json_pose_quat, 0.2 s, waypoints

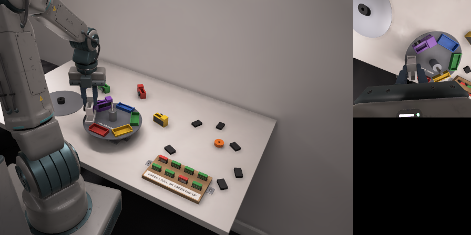R 436 88 131, -4 -2 -100, 32 -95 0, 23. Camera -363 -355 759, 78 14 -61, 23 -97 8
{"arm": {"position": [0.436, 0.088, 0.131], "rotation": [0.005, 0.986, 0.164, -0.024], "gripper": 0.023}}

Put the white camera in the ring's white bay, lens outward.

{"arm": {"position": [0.432, 0.090, 0.119], "rotation": [0.003, 0.989, 0.143, -0.024], "gripper": 0.014}}
